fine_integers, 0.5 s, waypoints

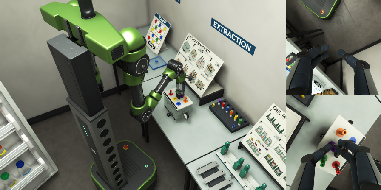R 453 -234 988, -8 -26 -96, -92 -35 18, 11, tips 0 -13 146, 12 19 146, -12 10 147. L 202 482 946, 7 -12 -99, -50 86 -14, 22, tips 0 20 146, 12 -19 146, -12 -18 146. Base. Camera -482 -950 2148, 45 54 -71, 72 -69 -7
45299,-23420,98842,23803,-16035,1128,1073,0,-1317,14623,1152,1939,14643,-1151,993,14727,20204,48204,94592,-8066,29916,-2057,2219,0,2044,14576,1152,-1923,14617,-1152,-1848,14642,0,0,0

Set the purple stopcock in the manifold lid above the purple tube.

45337,-23402,98598,23812,-16030,1134,882,0,-1302,14519,1151,1927,14648,-1152,894,14726,20240,48204,94584,-8065,29920,-2047,2228,0,2037,14579,1152,-1934,14612,-1152,-1890,14600,3,3,0
